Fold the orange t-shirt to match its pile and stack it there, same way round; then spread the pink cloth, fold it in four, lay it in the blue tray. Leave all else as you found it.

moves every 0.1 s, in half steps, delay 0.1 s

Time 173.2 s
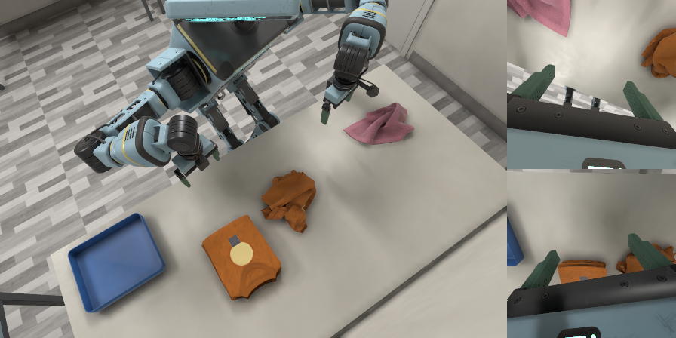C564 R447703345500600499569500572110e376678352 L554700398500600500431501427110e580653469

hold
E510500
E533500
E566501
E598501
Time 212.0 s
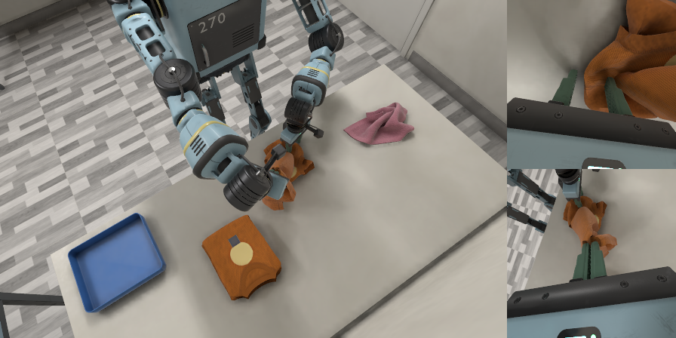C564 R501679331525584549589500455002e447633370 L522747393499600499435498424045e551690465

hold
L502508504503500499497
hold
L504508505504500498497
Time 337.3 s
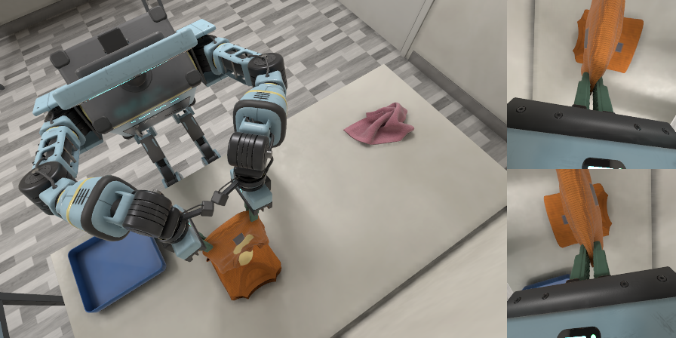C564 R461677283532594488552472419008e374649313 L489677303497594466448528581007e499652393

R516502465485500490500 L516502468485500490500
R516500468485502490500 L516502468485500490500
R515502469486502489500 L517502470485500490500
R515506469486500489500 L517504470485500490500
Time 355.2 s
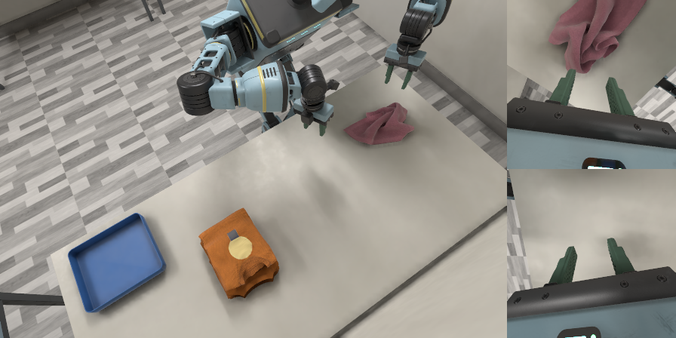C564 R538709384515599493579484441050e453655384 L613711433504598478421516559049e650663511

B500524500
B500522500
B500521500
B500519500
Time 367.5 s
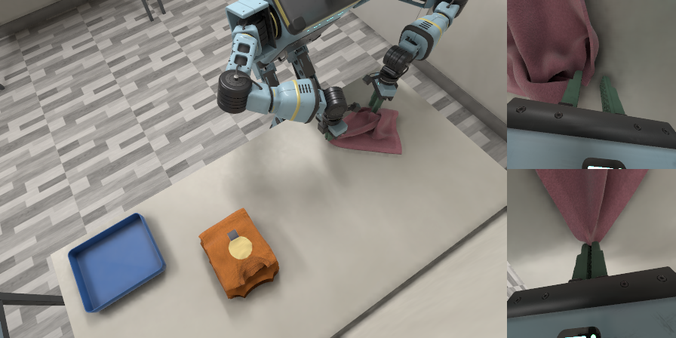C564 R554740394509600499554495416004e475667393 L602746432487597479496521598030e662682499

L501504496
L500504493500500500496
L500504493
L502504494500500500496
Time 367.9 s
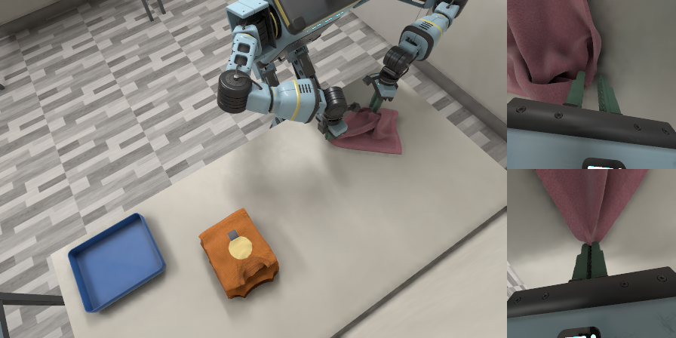C564 R554740394509600499554495416004e475667393 L602746432487597479496521598022e662683499

L500504493
L500504493500500500496e498494496
L500506493
L502506494500500500496
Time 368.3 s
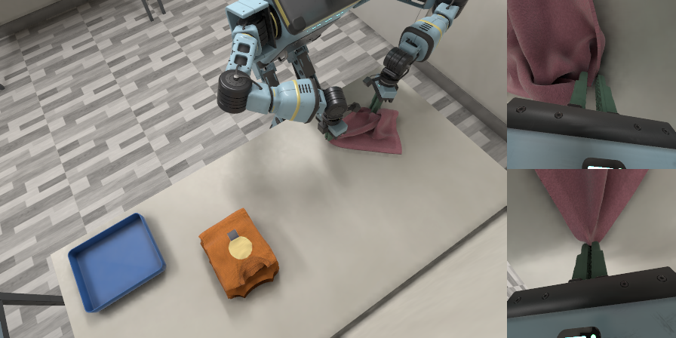C564 R554740394509600499554495416004e475667393 L602747430487597479496521598015e661682498

L500506493
L501506496500500500497
hold
L500506500501500498497
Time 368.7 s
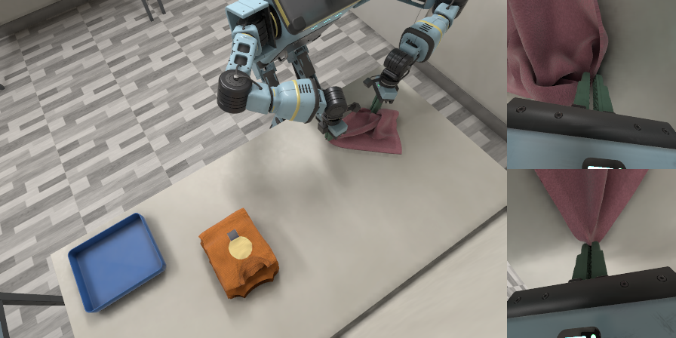C564 R554740394509600499554495416004e475667393 L602747429487597478496521598007e661682497

hold
L498508503502500501500
hold
L499510502
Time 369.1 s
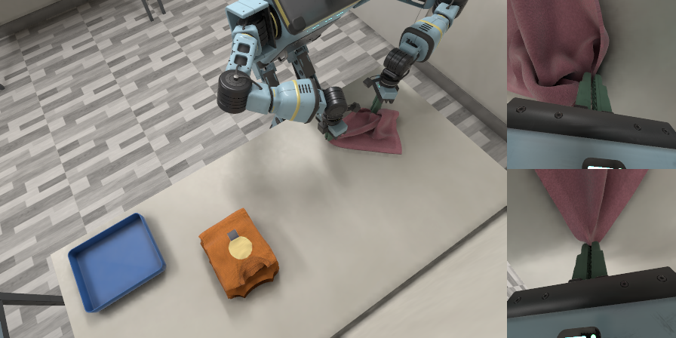C564 R554740394509600499554495416004e475667393 L603746429487597478496522597004e661682497

R502496501498500499500 L499502504503498499490
R502484508496500495500 L502480516503488499500
R503472514492500490500 L504460524502478501500
R507466514492498487500 L507444522500474500500
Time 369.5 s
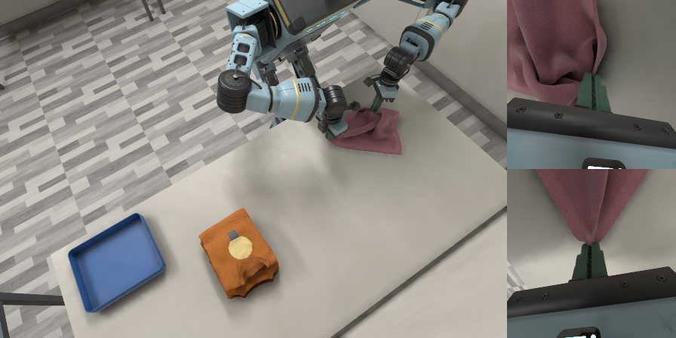C564 R554739394510599498554493416004e474667393 L603745430488597478492521597002e662681498

R512464510492498490500 L515442514498476499500
R521458502491500492500e504478505 L523446501497480498500
R528454494491500492500e508472505 L531448489494482498500
R530452491491500492500 L533446486492484497500
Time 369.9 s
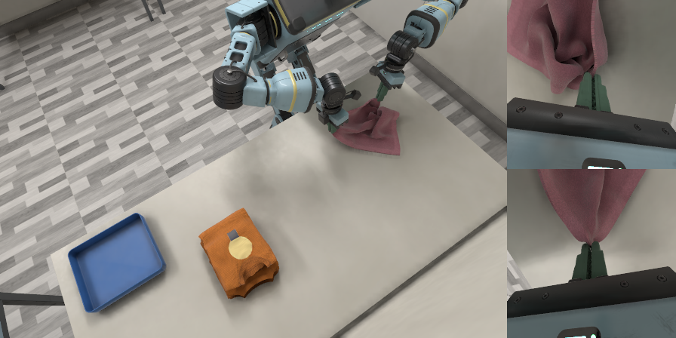C564 R557730397518598492553483417004e472663394 L606732433493596475475523594002e664674502

R530452491491500492500 L535448487493484496500e503468517
R532452492491500492500 L535448487492484497500e504468519
R532452492491500492500 L533446486492482497500
R531452489491500492500 L533446486492482497500
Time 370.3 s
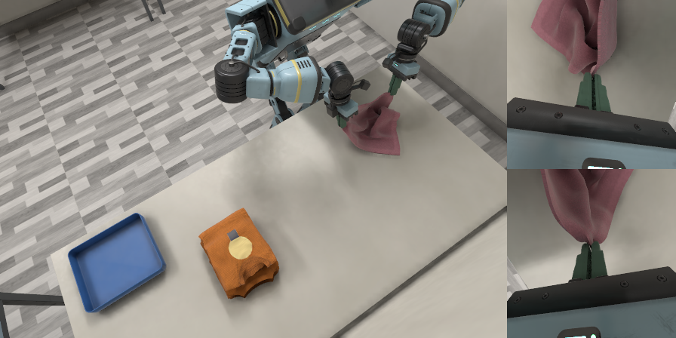C564 R564719395524596485552475418004e475658395 L613721430498595469464529589002e665668506

R530452491490498493500 L535446487493484496500
R532452492490498493500 L535448487492484495500
R531452489491500492500e514476507 L533448486491484496500
R529452481491500492500 L530450479491488496500
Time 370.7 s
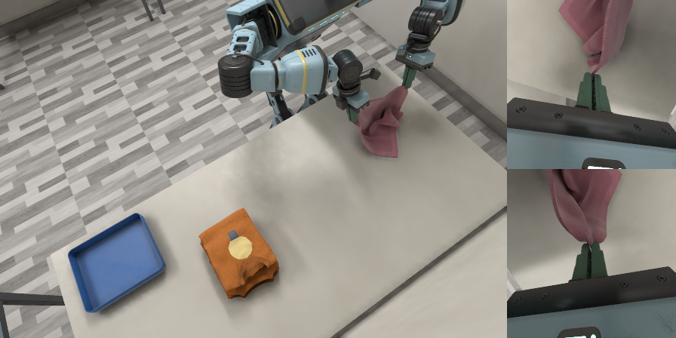C564 R571708393529593479551466421003e478654397 L621709428505593463454535582002e665663509

R526452472488500492500e512496500 L529452471492494495500
R525454466490500493500e512508496 L526452464492498495500
R524454463490500493500 L524452463490498493500
R525454462490500493500 L524454463490500493500
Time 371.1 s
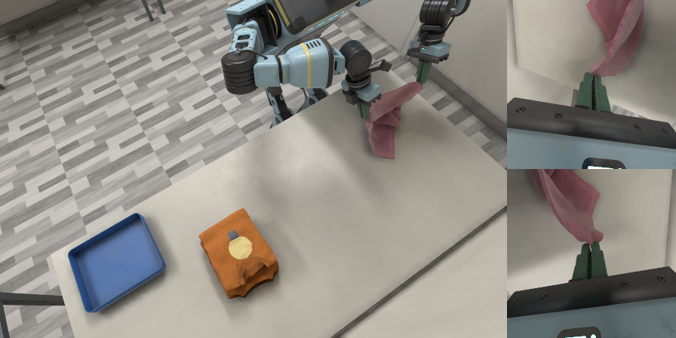C564 R576698387534590473549458423003e481652397 L627698422510590458451541577002e663659509

R524454463490500493500 L524454463490500493500
R522454462490500493500 L524454463489500495500e488480492
R524454460490500493500 L524452463489500495500
R525452462491500492500 L522452462490500493500
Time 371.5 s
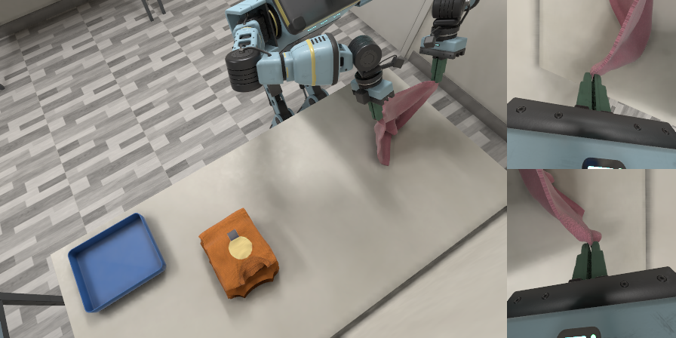C564 R581687379537587467547451427003e485650398 L633688414514587452453549574002e661655507

R524452463488500492500 L525454462490500493500
R524452463488500492500 L525452462488500492500
R524454463490500493500 L524450463488498492500
R525454462490500493500e522484510 L524452463490498493500
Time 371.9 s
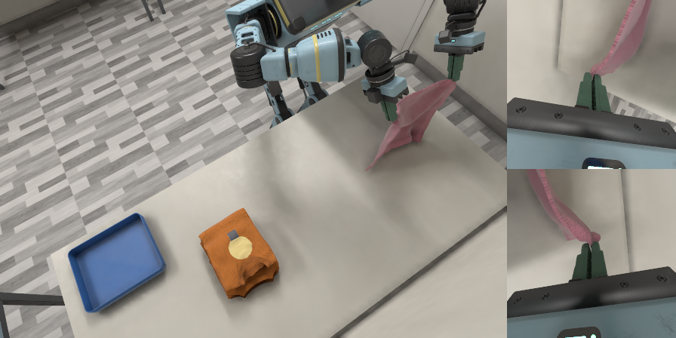C564 R587677371542582460545444430003e489648399 L638677405518582446456556570002e658652503

R522460467492500495500 L521460468492500495500
R511476483495500497500 L511478483
L503492495
R500500500
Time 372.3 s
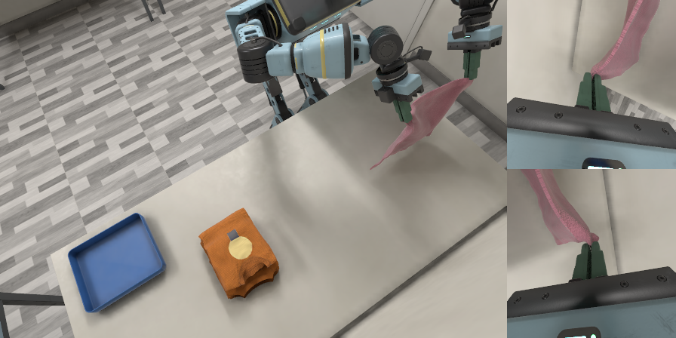C564 R591669364544578456543439433003e493645400 L642669399521578442457561567002e655650500

hold
hold
hold
hold
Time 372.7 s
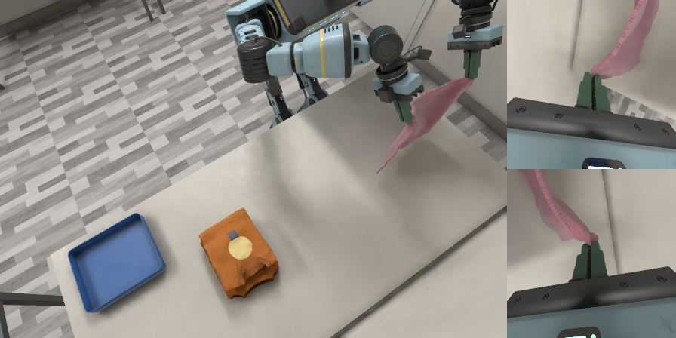C564 R591669364544578456543439434003e493645400 L642669399521578441457561567002e655650500

L502500501
hold
hold
hold
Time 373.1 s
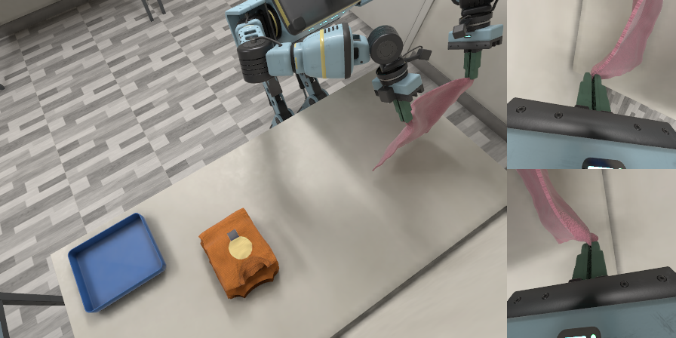C564 R591669364544578456543439434003e493645400 L642669399521578442457561567002e655650500

hold
hold
hold
hold
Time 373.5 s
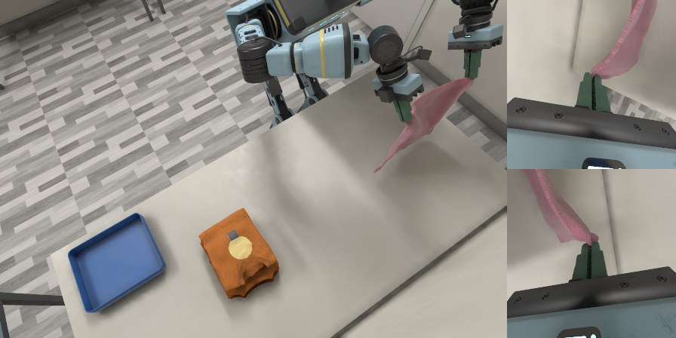C564 R591669364544578456543439434003e493645400 L642669399521578442457561567002e655650500

hold
L500500500
hold
hold
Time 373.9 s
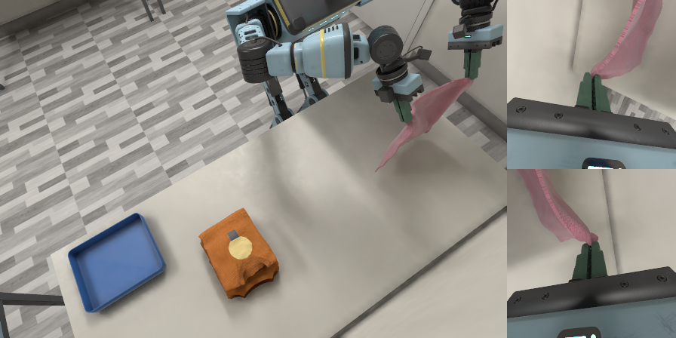C564 R591669364544578456543439434003e493645400 L642669399521578442457561567002e655650500

hold
hold
hold
hold
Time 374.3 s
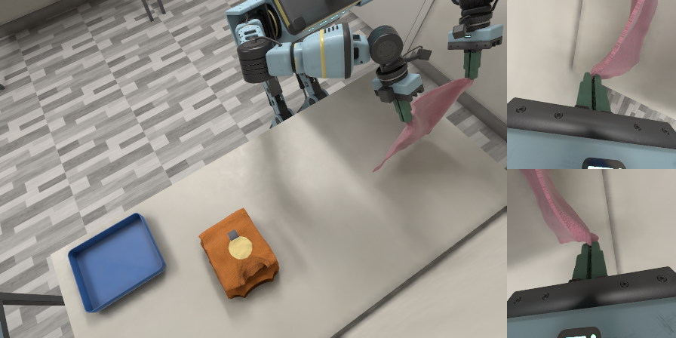C564 R591669364544578456543439434003e493645400 L642669399521578442457561567002e655650500

hold
hold
hold
hold
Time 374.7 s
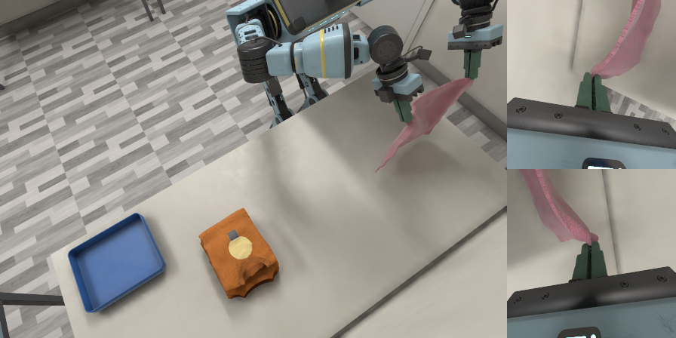C564 R591669364544578456543439434003e493645400 L642669399521578442457561567002e655650500

hold
hold
hold
hold
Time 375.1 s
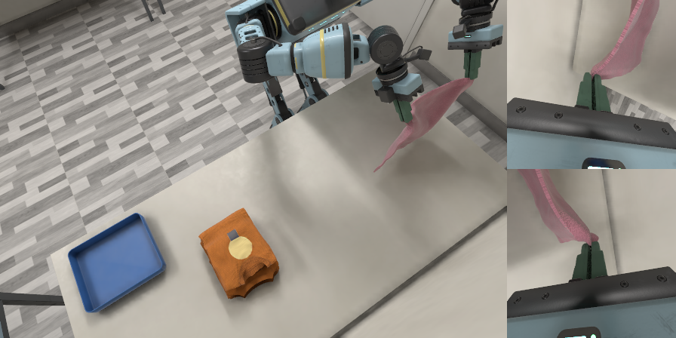C564 R591669364544578456543439434003e493645400 L642669399521578442457561567002e655650500

hold
hold
hold
hold
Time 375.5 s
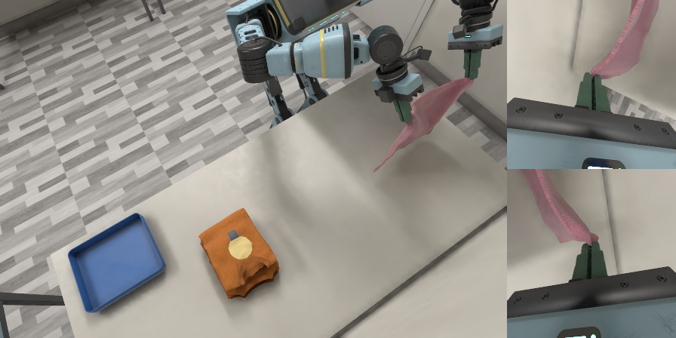C564 R591669364544578456543439434003e493645400 L642669399521578442457561567002e655650500

hold
hold
hold
hold
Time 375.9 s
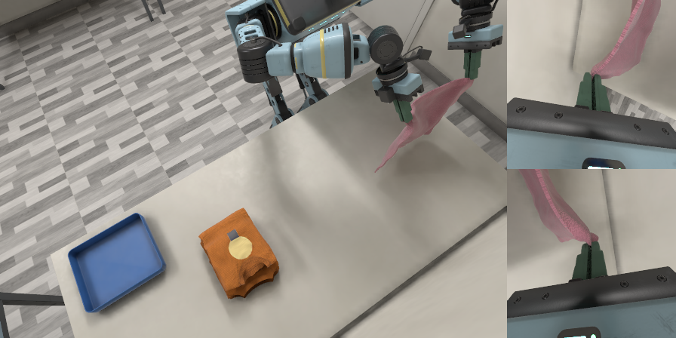C564 R591669364544578456543439434003e493645400 L642669399521578442457561567002e655650500

hold
hold
hold
hold
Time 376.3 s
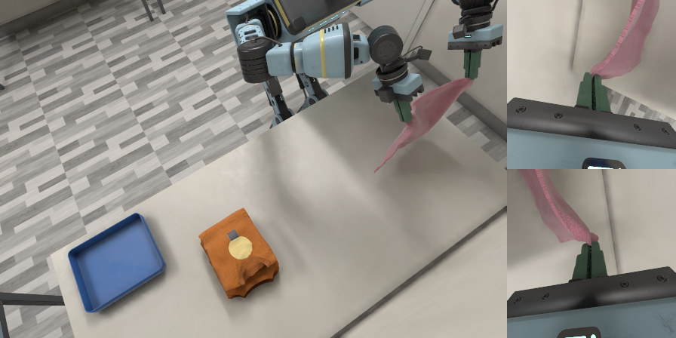C564 R591669364544578456543439434003e493645400 L642669399521578442457561567002e655650500

hold
hold
hold
hold
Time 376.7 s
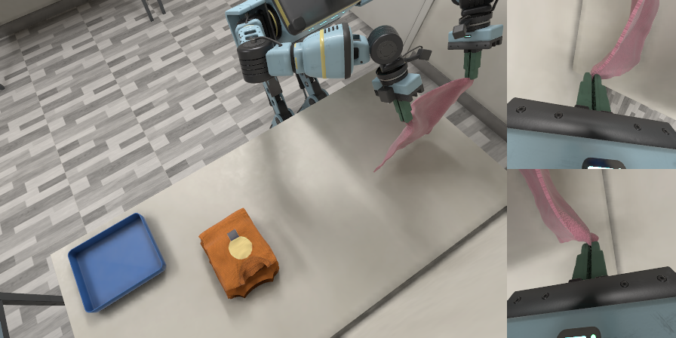C564 R591669364544578456543439434003e493645400 L642669399521578442457561567002e655650500

hold
hold
R508506477497500498500 L515506484497500498500e499502497
R515514459495500497500 L530514469493500496500e499510490
R509526472 L523528479e505514496
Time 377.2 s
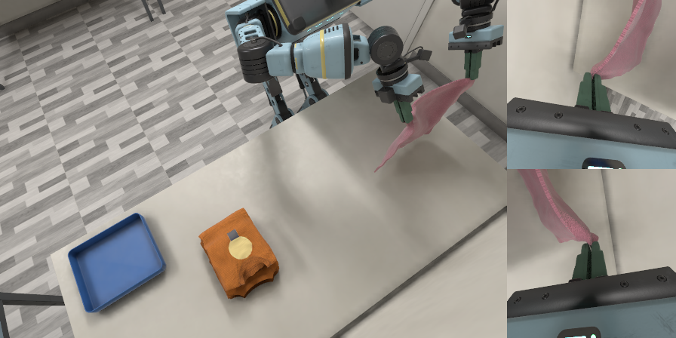C564 R591669363545578456542438434003e493646400 L644669398522578441458562566002e655650500

R498534496 L504536501
R487538516 L491538518
R482542524 L484542528502500501500
R479544529502500501500 L482546531503500502500
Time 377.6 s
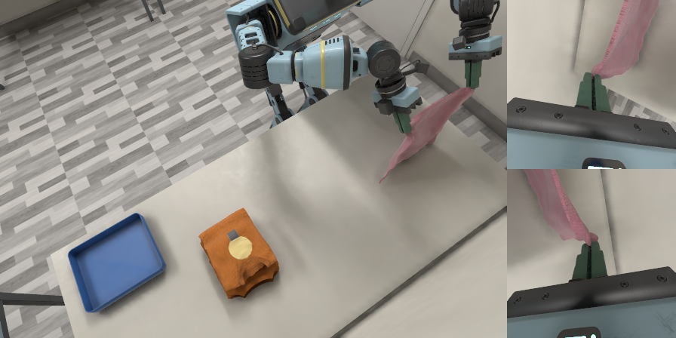C564 R591676360545577454542437435003e492649398 L646676397523576439458564565002e657654501

R477542531503500502500 L482544531503500502500
R478540533503500502500 L481540533
R478540533 L480540535503502502500e515508522
R478540533503500502500 L478540533
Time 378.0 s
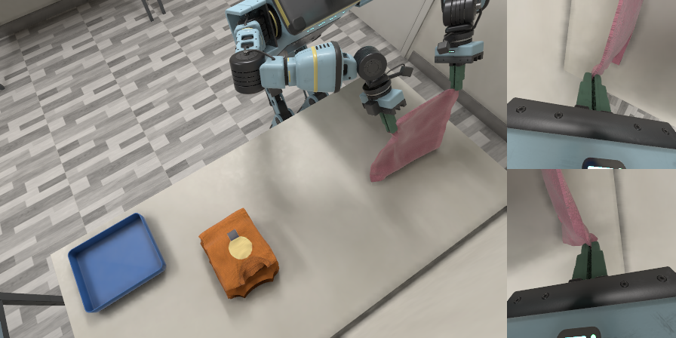C564 R587686367545578456543438434003e486652397 L641686404522578441458562566002e661658505

R479540532 L478540533503500502500
R477540531503500502500 L481540533
R479540532e479506498 L479540532503500502500
R478540533502500501500e481504500 L478540533503500502500
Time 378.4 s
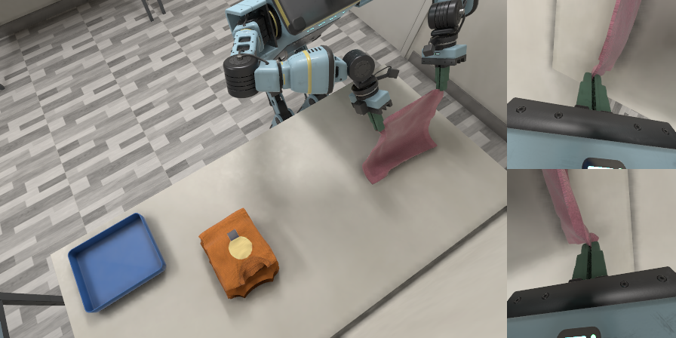C564 R582695374544579458544440433003e481655396 L637695411520579442457560567002e664660509

R478538533503500502500 L478540533503500502500
R476540532 L481540533503500502500
R477540531503500502500 L481540533503500502500
R479540532 L478540533503500502500
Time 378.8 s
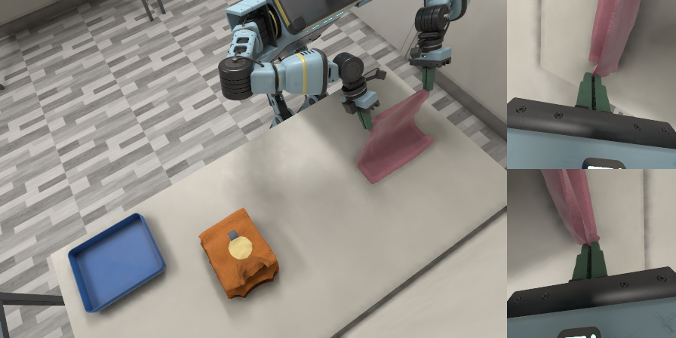C564 R577704381543581459544442432003e477656396 L632704419519581444456558569002e666663512

R478540533503500502500 L480540535
R478540533503500502500 L480540535503500502500e504510508
R476538532503500502500 L478540533505500503500e506508509
R476538532505500503500 L478538533e504512505
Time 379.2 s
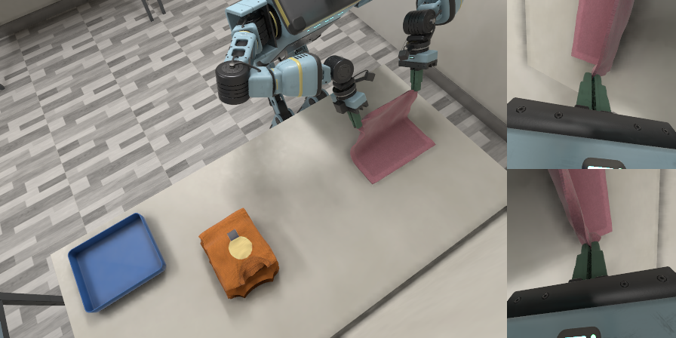C564 R573713389542582461545444430003e475660395 L628713426518582446455556570002e668666514

R478538533505500503500 L480538535503500502500e504514505
R477538535505500503500 L481540536505500503500
R475538534 L480540535505500503500
R475540534503500502500 L477538535505500503500
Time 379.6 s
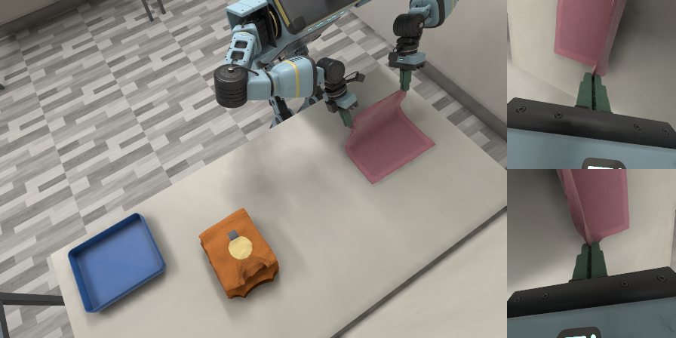C564 R568721396540584464546447429003e473663394 L623721434516584448454553571002e669669516

R478538533505500503500e501512498 L477538535505500503500
R478538533505500503500e503508499 L479540536505500503500
R477538535505500503500 L480538537505500503500
R475538534505500503500 L479538536505500503500
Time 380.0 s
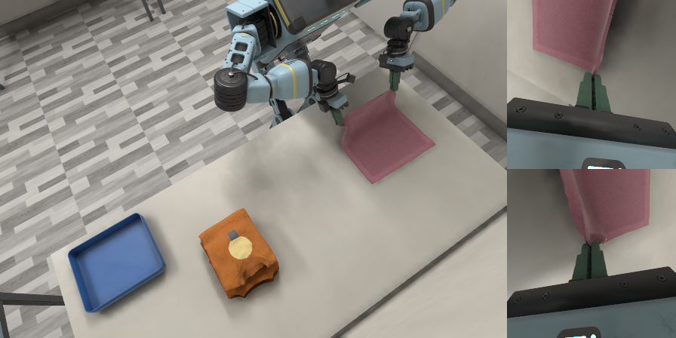C564 R563730404539586466547450427003e472666394 L618730441515586451453550573002e670674516

R475536534505500503500 L478538533506500502500
R474536536507500504500 L478536538508500503500e499512494
R473534537507500507500 L476532540508500505500e502512501
R472530539507500507500 L475532541508500505500e499514497
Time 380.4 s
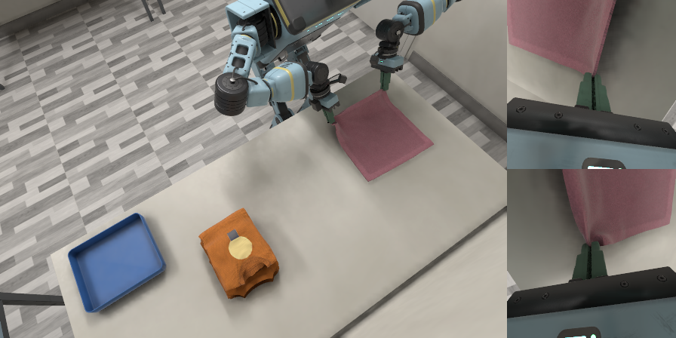C564 R557738411537588469548454425003e472670393 L613738449513588454452546575002e670678516

R476528537508500505500 L476530540508500505500
R483520522 L486518525
L497504508
R499500502
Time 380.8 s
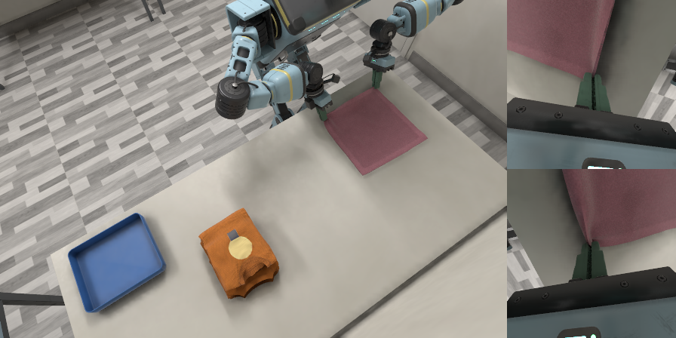C564 R553744418534590474549459423003e472673392 L609744457510590458451541577002e670681516

hold
R500500500502500501537 L500500500500500500538
R495500504505500503500 L497500505503500502500
R492500509508500505500 L495500511508500505500
R490500512510500507500 L494500513510500507500
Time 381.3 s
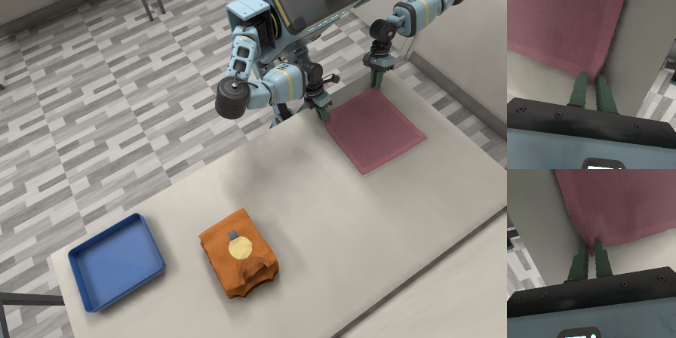C564 R552744419533591475550461423020e472673392 L609744457509591459451540577023e670681516

R490498512510500507500 L493500514510500507500
R491498511510500507500e496490502 L493500514512500508500
R491500511510500507500e501490503 L494498513510500507500
hold
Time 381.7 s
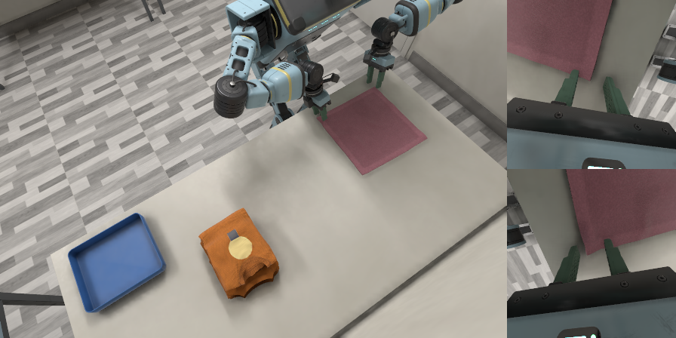C564 R550744422528594482552470420040e471672393 L607744460504594467449530580040e671680517

R499500502 L499500502502500501500
hold
hold
R498468499508500505500 L502468501508500505500
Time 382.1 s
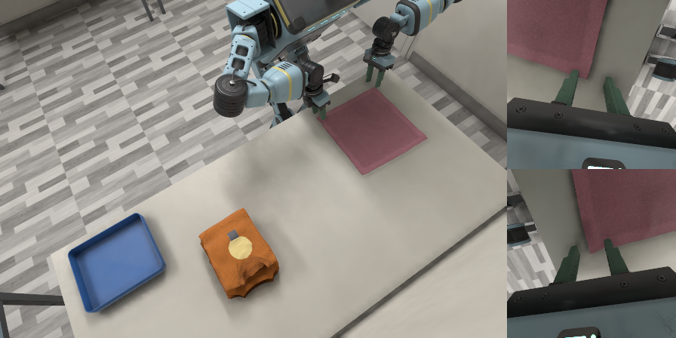C564 R549744423526595485552472419040e471671393 L607744461503595469448528581040e671680517

R500438493515500510500 L507438497514500507500
R512442474512500508500 L518442473511500505500
R525462454504500505500 L528462449505500503500
R533474443e513482502 L534472437504500501500e490482486
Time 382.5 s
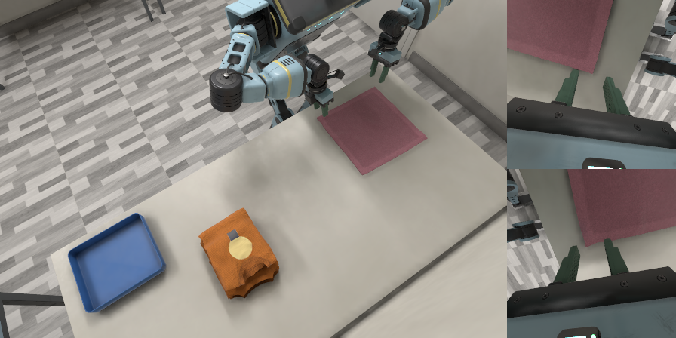C564 R550734420522597492553481417040e469666394 L608735459499597476447520583040e670674518

R536476442501500503500 L538476434e488480478
R537480440 L536480435
R537488440 L537486433500500500500
R538498439500502500500 L538498431503498499500
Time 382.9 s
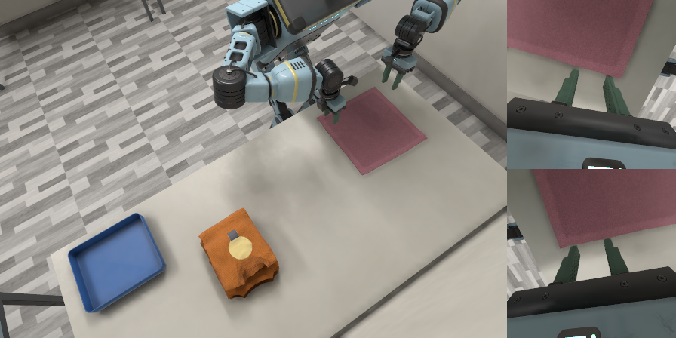C564 R557729407520598492553483417040e472664394 L616729445499598479447518583040e669671514

R537506436501504503500 L538508431
R538512434 L538510432
R540512435500502500500e537506495 L539510433500500500500e487506465
R539510437500502500500 L538510431e481502464
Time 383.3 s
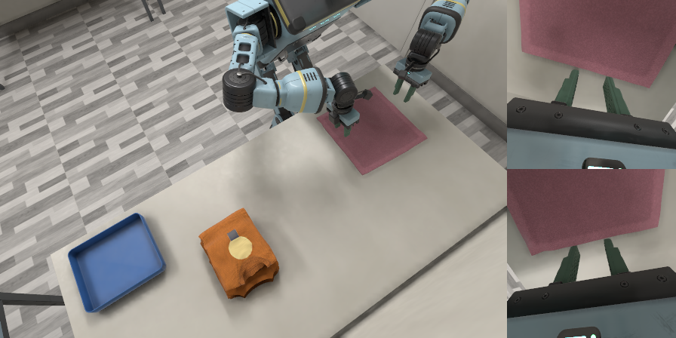C564 R565730393518598493552484416040e480666393 L625730430499598480447516583040e666673507

R537510436500502500500 L538510432
R539512437500502500500 L537512433501500498500
R540512435500502500500 L537512433
R540512435500504500500 L539512433
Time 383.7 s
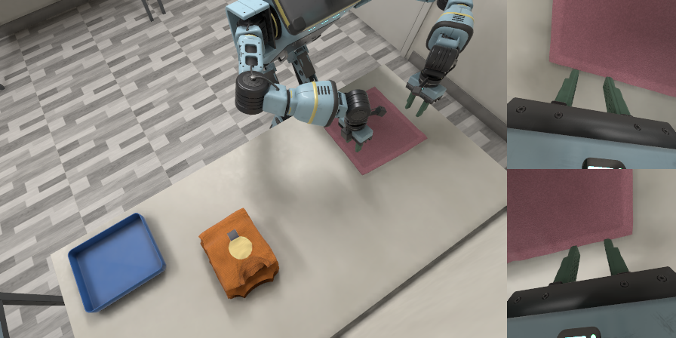C564 R574732379517598493551485415040e489668392 L633732415499598482447515583040e661675498

R539512437 L539510433500500500500
R539510437500502500500 L538510432e456512447
R534510441 L534510437501500498500e448506444
R521506464500502500500 L521506461e465508465
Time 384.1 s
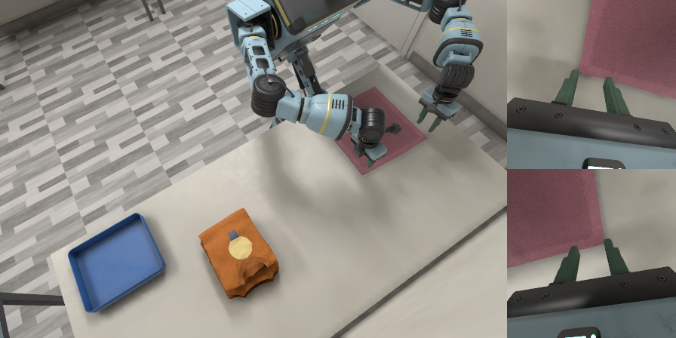C564 R582734365516598493550486414040e501673393 L642734400498598483447514584040e652678486

L506502487e489504491
R500500500
hold
R498504499499500502500 L500502500
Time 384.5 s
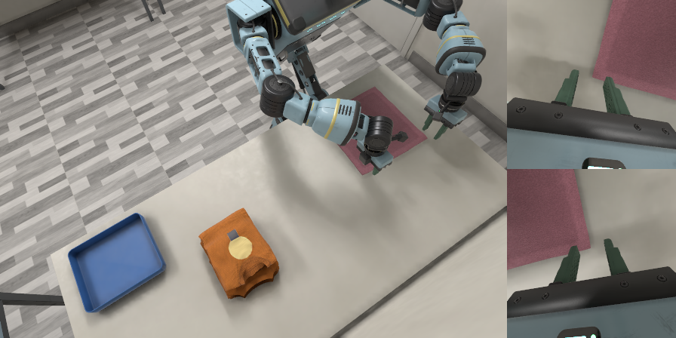C564 R585735360516598493549486414040e505674394 L644735396499599483447514584040e648679482

R498512499504500505500 L499512497506500502500
R500522500508502510500 L498524499511500502500
R500530500510502511500 L498530499512500503500
R499530502508502510500 L501530498513502502500
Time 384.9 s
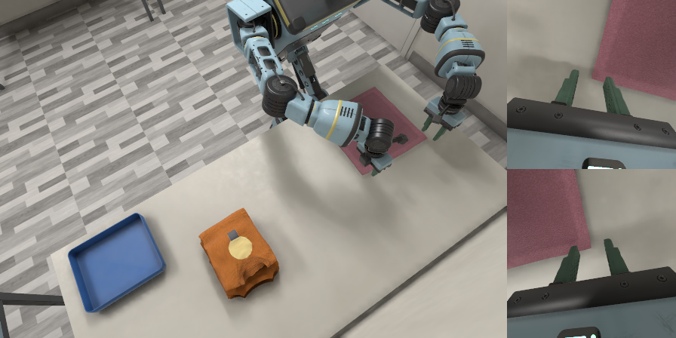C564 R584738360512599496549491413040e508676394 L644738395498599487447510584040e645681479

R497528501508502510500 L498528499513502502500
R498528499506502509500 L498528499511500502500
R500528500 L500528500506500502500
R500526500502500501500 L500526500
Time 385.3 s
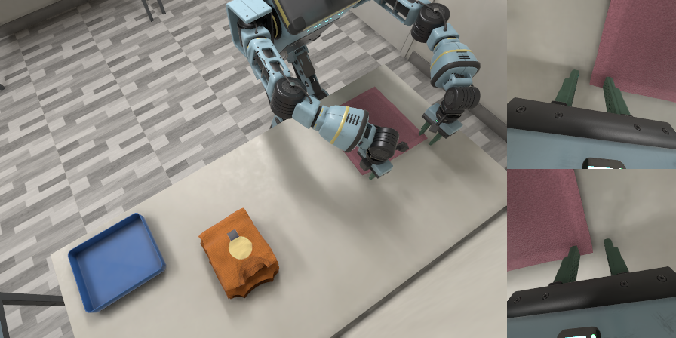C564 R584744360505600502548499412040e515680396 L644744395495600496447501585040e637685474

R500516500 L500516500
hold
hold
R499508502500500500496 L499506502500500500496
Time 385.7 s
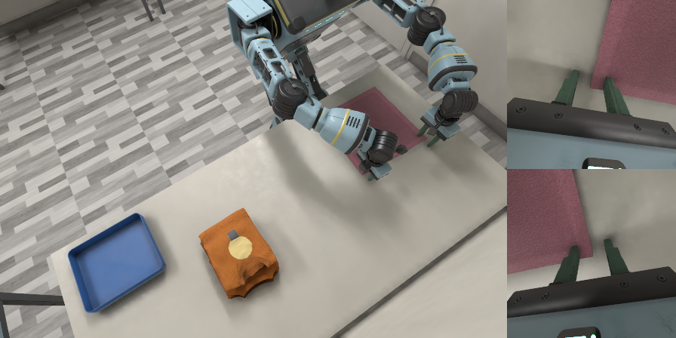C564 R584747360505600503548500412040e516682396 L644747395495600497448500585040e636687473

R497508505 L498506503
R497508505498500499496 L498506503498500499496
R496506507 L497506505
R497506505500500500496 L497506505500500500496
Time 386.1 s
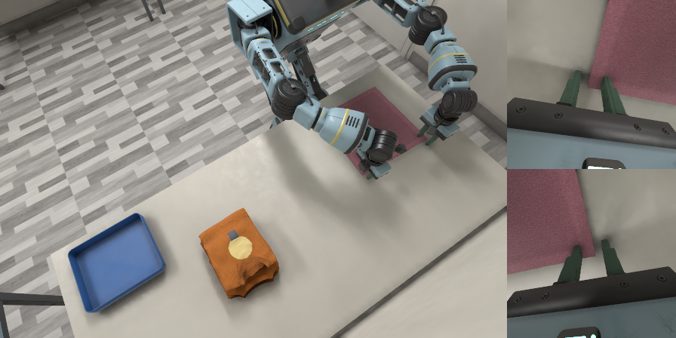C564 R584747361505600503548500412032e514681396 L643747396495600497448500585032e638687474

R497506505 L498506506
R497506505500500500496 L498506506500500500496
R496506507 L498506506
R496506507500500500496 L497506505500500500496
